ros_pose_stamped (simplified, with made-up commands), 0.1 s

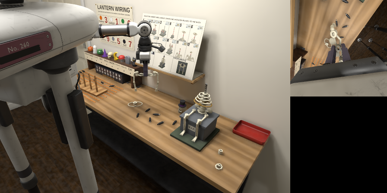R 679 -153 1067, 0 -1 -100, -95 -30 0, 19. Base. Camera -228 -495 1482, 81 31 -50, 35 -94 -2
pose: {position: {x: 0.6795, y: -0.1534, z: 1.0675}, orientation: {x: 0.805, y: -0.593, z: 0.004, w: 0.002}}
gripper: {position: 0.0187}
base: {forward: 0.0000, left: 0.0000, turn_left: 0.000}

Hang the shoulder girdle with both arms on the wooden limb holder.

pose: {position: {x: 0.6954, y: -0.1058, z: 1.0595}, orientation: {x: 0.842, y: -0.539, z: 0.004, w: 0.001}}
gripper: {position: 0.0108}
